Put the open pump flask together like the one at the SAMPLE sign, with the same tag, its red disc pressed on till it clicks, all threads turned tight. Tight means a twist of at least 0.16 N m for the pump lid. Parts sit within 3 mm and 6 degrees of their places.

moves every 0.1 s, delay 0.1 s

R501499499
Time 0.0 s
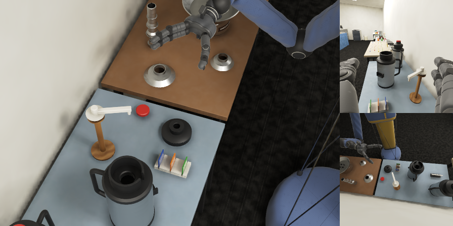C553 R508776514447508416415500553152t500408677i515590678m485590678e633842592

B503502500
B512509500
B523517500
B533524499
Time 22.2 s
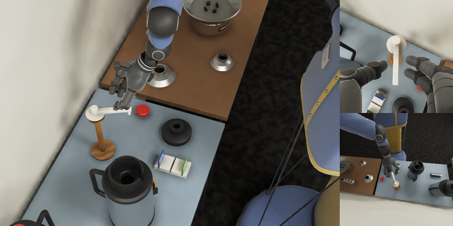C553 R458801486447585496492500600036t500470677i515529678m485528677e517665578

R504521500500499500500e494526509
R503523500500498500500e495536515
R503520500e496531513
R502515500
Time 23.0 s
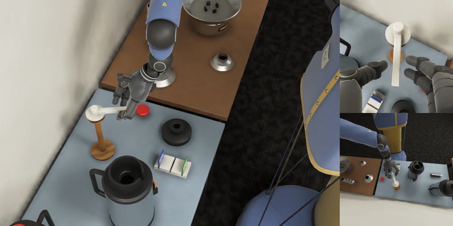C553 R460814486448585494489500599036t500470677i515529678m485528677e513679581

Rt500505500i500496500m500497501
Rt500506500i500495500m500496501
Rt500506500
Rt500506500i500495500m500495500
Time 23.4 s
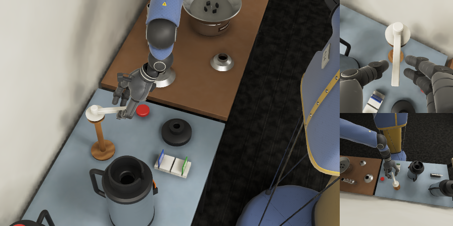C553 R460814487448585494489500599030t500474677i515526678m485526678e513679582

Rt500506500i500495500m500494500
Rt500506500i500495500m500494500
Rt500506500i500495500m500494500
Rt500506500i500495500m500494500
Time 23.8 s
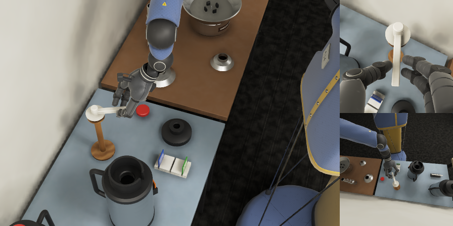C553 R460814487448585494489500599017t500481677i515520678m485520678e513679581

Rt500501499i500495500m500499499
Rt500506498i500497499m500495498
Rt500515493i500490496m500488495
Rt500523489i500485493m500482493
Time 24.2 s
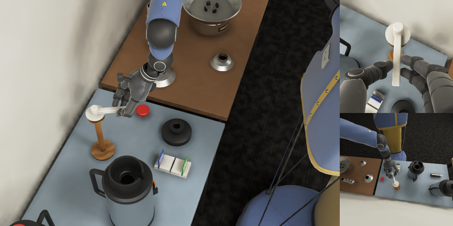C553 R460814487448585494489500599013t500483677i515518679m485518678e513679581

R501497499t500524488i500483492m500481492
R501489499m500481492
R501478498i500483493
R502464498
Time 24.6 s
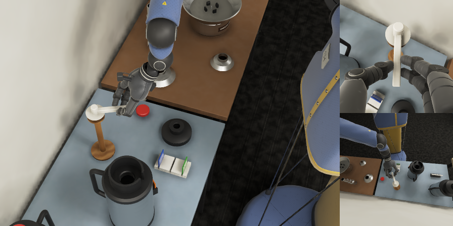C553 R460812487448585494489500599010t500485676i515517677m485517678e514678582

R502453499e515471506
R502447499e518467506
R501447499e518470505
R500446499e519471506
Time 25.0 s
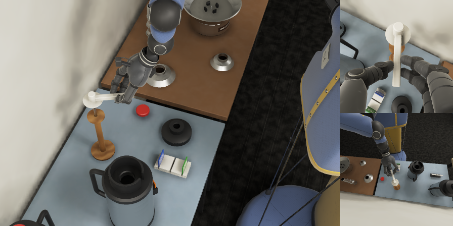C553 R460793487447585494489500599010t500485676i515517677m485517678e520665584

R501446498e520471506
R501446498e521472506
R501447498e521473505
R502446497e520474504
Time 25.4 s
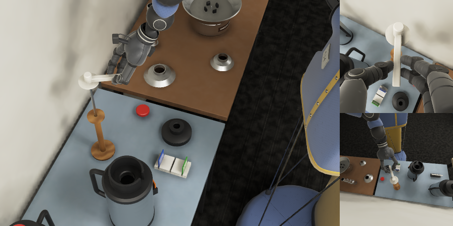C553 R460770487447585494489500599010t500485676i515517677m485517678e529651586

R503447494500501500500e518475501
R506450487500502500500e514474491
R509455477501504500500e508473479
R513464465501506500500e500474465
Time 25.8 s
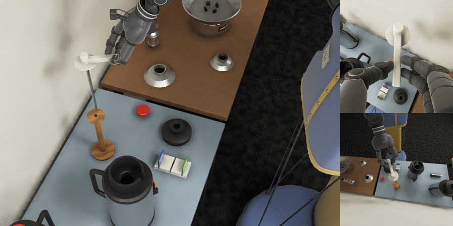C553 R461747484448585495491501600010t500485676i515517678m485517678e537638584

R517474456500507500500e495475456
R519483452500507500500e492477450
R521489451501508500500e490481445
R521493450501508500500e490485442
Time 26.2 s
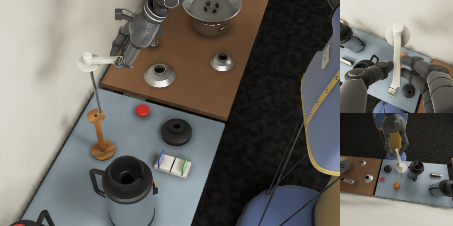C553 R468735467448585500501500600010t500485676i515517678m485517678e537625565

R520496450500508501500e492487442
R521499451500508501500e495488441
R520502452500507500500e507481436
R521505452500507500500e509482434
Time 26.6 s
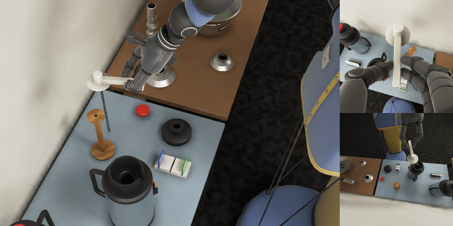C553 R477733445447585507514500599010t500485676i515517678m485517678e534618537

R521506451500508500500e510487434
R520508452500508500500e515488434
R518507457500506500500e511496443
R514505467500505500500e503503461
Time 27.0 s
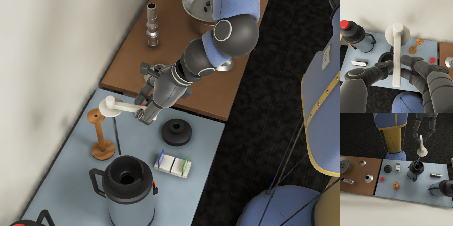C553 R486737424449585514526500597010t500485676i515517678m485517678e541611506

R509504478499503500500e499505475
R505501489499501500500e499503488
Re498502497
hold
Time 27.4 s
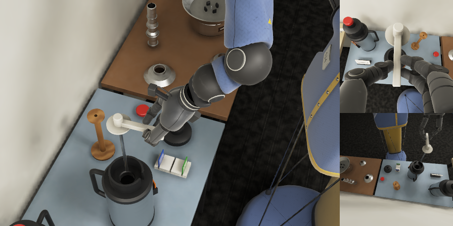C553 R490739414450585516531500595010t500485676i515517678m485517678e543611493

hold
hold
hold
R500507499501501501500
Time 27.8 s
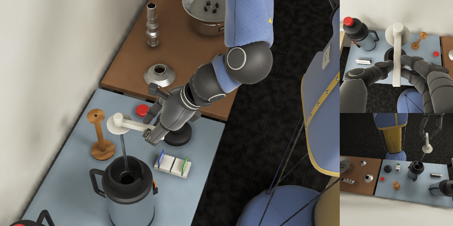C553 R490738414450585516531500595010t500485676i515517678m485517678e543611493

R499517499501502502500i500482492
R499529499501502502500
R500537499
R500542499
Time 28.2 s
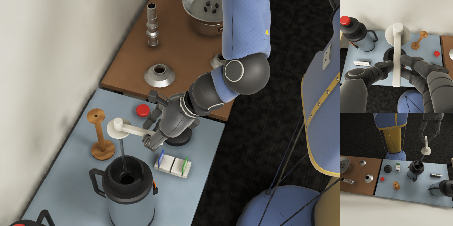C553 R489746414449584518533500595010t500485676i515517678m485517678e540615489

R501545500e482525484
R502545500e483525483
R503545499e481527483
R502545500e481529484
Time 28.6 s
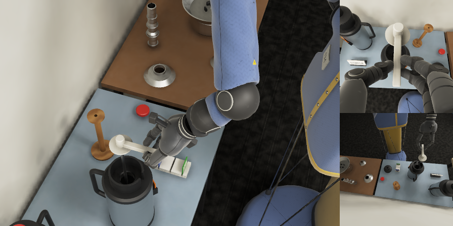C553 R489767414449584518533499594010t500485676i515517678m485517678e532626481

R501545500e482530484
R501542500e484529485
R502537500e479535493
R502527500e475536503
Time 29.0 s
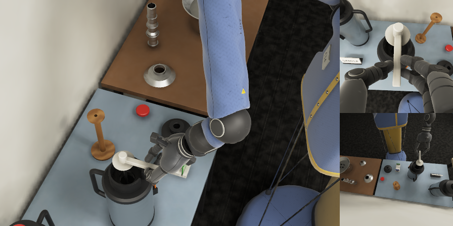C553 R489787414449584518533499594010t500485676i515517678m485517678e525639473

R501518500e482527503
R501507500
hold
hold
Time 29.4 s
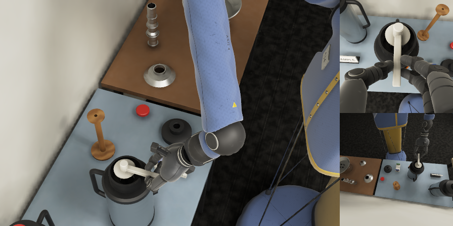C553 R489797414449584518533499594010t500485676i515517678m485517678e518649473

R501499500
hold
hold
hold
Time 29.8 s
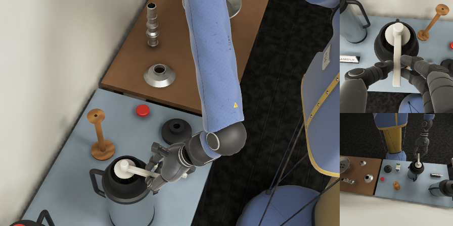C553 R489796414449584518533499595010t500485676i515517678m485517678e518649473

hold
hold
R502506501
R503513501499499500500
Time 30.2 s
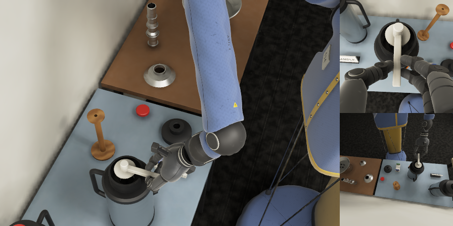C553 R489797414449584518533500595010t500485676i515517678m485517678e518649473

R502517500
R501518501
R502515500
R502512500
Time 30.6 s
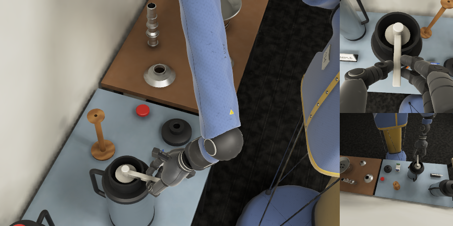C553 R490805414449584517532500595010t500485676i515517678m485517678e515655472

R501509500
R501508500t500517492i500486494m500486495
Rt500506498i500495499m500495499
R501500500t500499500i500501500m500501500
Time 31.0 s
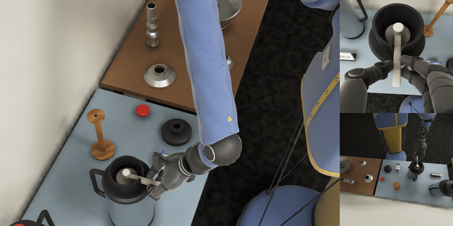C553 R490810414449584517532500595010t500485676i515517678m485517678e514659470

Rt500498500i500502500m500502500
Rt500497500i500503500m500503500
Rt500497500i500504500m500504500
Rt500494500i500504500m500504500
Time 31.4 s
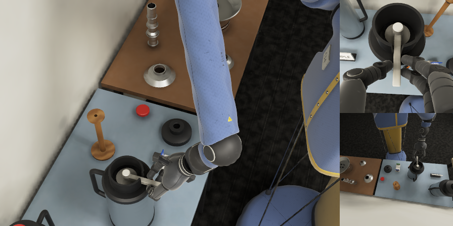C553 R490810414449584517532500595016t500481677i515520678m485520678e514659470

Ri500502500m500502500
Rt500497500
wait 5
R502499500
hold
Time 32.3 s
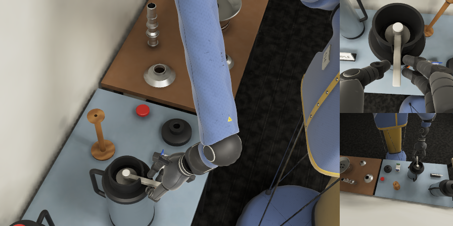C553 R490810414449584517532500595024t500476677i515522678m485523678e514659470

hold
hold
R501489500500499499500
R501478501499499497500t500496500i500504500m500503500
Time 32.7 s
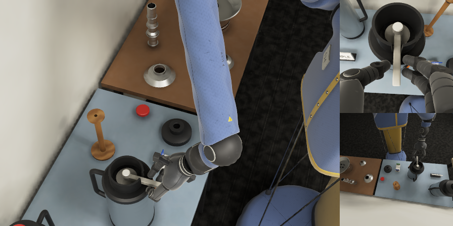C553 R490809414449584517532500595024t500476677i515522678m485523678e514659470

R502467506499498495500t500487500i500512500m500512500e502475531
R503463513499496493500t500480500i500520500m500520500e502472542
R506479528499495492500t500478500i500522500m500522500e495483554
R508501542499495491500e489498559
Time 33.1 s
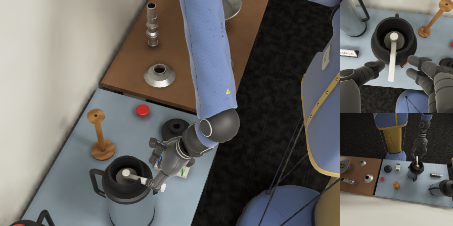C553 R491796418455588513527499596053t500461677i515536678m485537679e515649482

R509515547498496492500e487507558
R509520546498496493500e487512554
R509522544499496493500e488515551
R510523543500496493500e490516550
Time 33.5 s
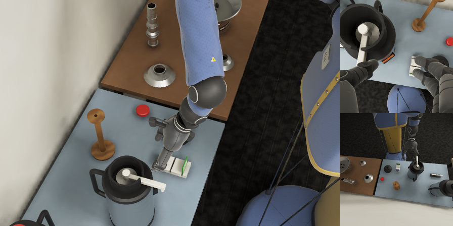C553 R494803439465593508520499598075t500450677i515548678m485548678e510650507

R510524543500497493500e492519550
R509525542499497493500e493522551
R508527542499496493500e495523551
R508527541499496493500e497524549
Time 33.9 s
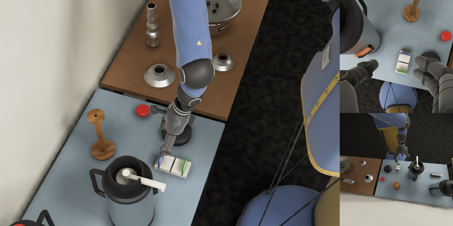C553 R498815459474597506514498599075t500450677i515548678m485548678e506657529

R509529540499496493500e499526549
R508529539499497494500
R508530538499497494500
R508530537499496494500
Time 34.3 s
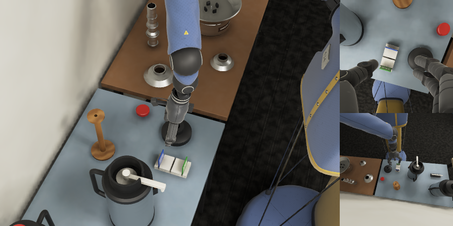C553 R502829477484599503508498600075t500450677i515548678m485548678e505668550

R507531537499496494500e506525541
R508531537500496493500e507528541
R508529535500497494500e510543551
R506526532499497495500e517555562
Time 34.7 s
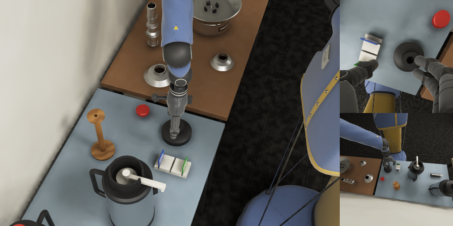C553 R505843494494600501502499600075t500450677i515548678m485548678e507680568

R505520525499498496500e517549550
R504513516500499497500e513536533
R502505506e507521516
Re503507507
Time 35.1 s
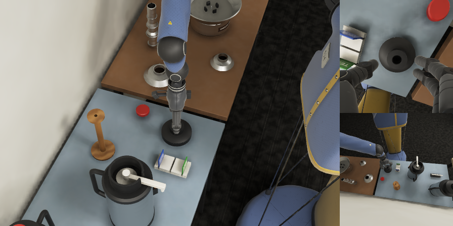C553 R507852504500600500499500600075t500450677i515548678m485548678e513700589

hold
hold
R501507499e503518508
R501515500e504531511
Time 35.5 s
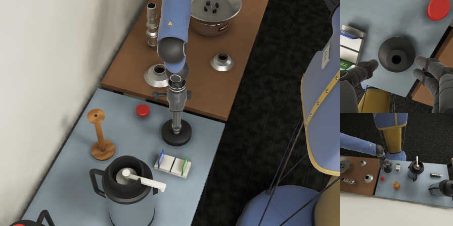C553 R507852504500600500499500600075t500450677i515548678m485548678e514701590

R502520500e503531508
R501521499500500501500e503531507
R501519498e505533509
R501513499e505523507
